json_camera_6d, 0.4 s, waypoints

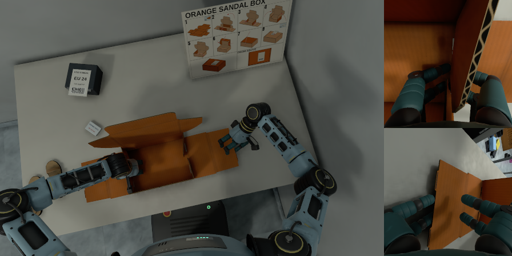R 146 88 1101, -41 66 63, -74 17 -65, 40, tips 19 -28 112, 19 28 112, -19 28 113, -19 -29 113. L -241 172 1096, 0 22 98, -97 23 -5, 0, tips 18 14 119, 19 -2 125, -19 -7 122, -19 7 121. Base. Camera 1118, 0 -22 -98
{"right": {"position": [0.146, 0.088, 1.101], "rotation": [0.537, 0.735, -0.414, -0.737, 0.171, -0.654], "gripper": 0.040, "thumb": [0.019, -0.028, 0.112], "index": [0.019, 0.028, 0.112], "middle": [-0.019, 0.028, 0.113], "ring": [-0.019, -0.029, 0.113]}, "left": {"position": [-0.241, 0.172, 1.096], "rotation": [0.236, 0.948, -0.216, -0.972, 0.231, -0.048], "gripper": 0.000, "thumb": [0.018, 0.014, 0.119], "index": [0.019, -0.002, 0.125], "middle": [-0.019, -0.007, 0.122], "ring": [-0.019, 0.007, 0.121]}, "base": [0.000, 0.000, 0.000]}

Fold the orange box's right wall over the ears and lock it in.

{"right": {"position": [0.136, 0.085, 1.087], "rotation": [0.471, 0.856, -0.213, -0.700, 0.215, -0.682], "gripper": 0.040, "thumb": [0.018, -0.029, 0.113], "index": [0.019, 0.029, 0.113], "middle": [-0.019, 0.029, 0.113], "ring": [-0.019, -0.029, 0.113]}, "left": {"position": [-0.242, 0.173, 1.101], "rotation": [0.234, 0.948, -0.215, -0.972, 0.229, -0.050], "gripper": 0.000, "thumb": [0.018, 0.013, 0.120], "index": [0.019, -0.001, 0.125], "middle": [-0.019, 0.005, 0.115], "ring": [-0.019, -0.004, 0.116]}, "base": [0.000, 0.000, 0.000]}
